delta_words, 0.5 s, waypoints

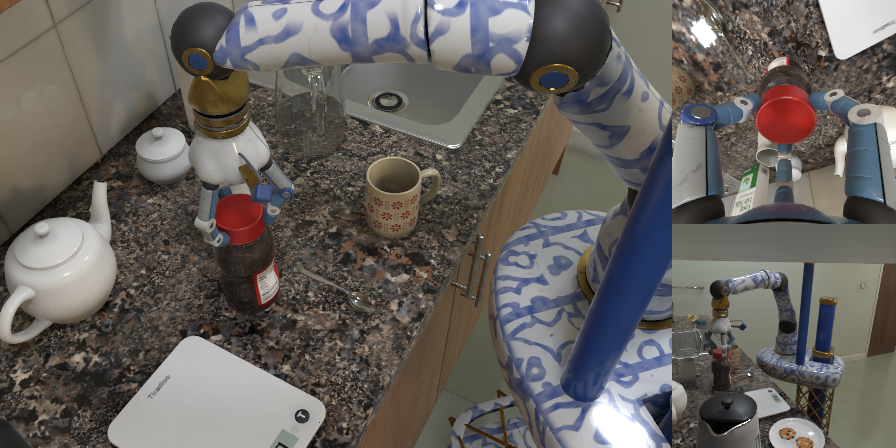R -132 637 597, 0 100 0, -100 0 0, 57, tips 0 -35 145, 33 19 146, -32 20 146. Camera 796, -1 74 67, 100 2 0

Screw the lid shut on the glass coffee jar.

R left 1 down 9 near 2 cw 62 close 15t500530487i459480478m539479480
